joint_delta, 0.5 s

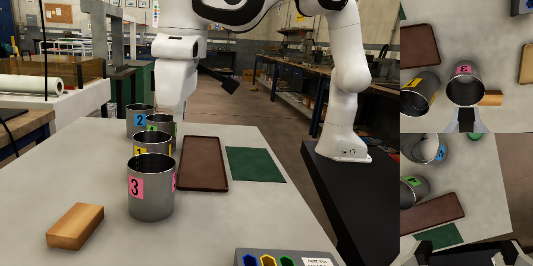R joints -3 18 23 92 -7 72 -149, 679 -170 280, 0 0 -100, -17 -99 0, 80. L joints 12 -3 -11 127 -1 56 -176, 579 352 223, 0 0 -100, -5 100 0, 0. Camera 455 851 364, 15 -93 -32, -98 -18 6

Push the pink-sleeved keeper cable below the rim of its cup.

R500501500499499500500500 L537387470553470559525580
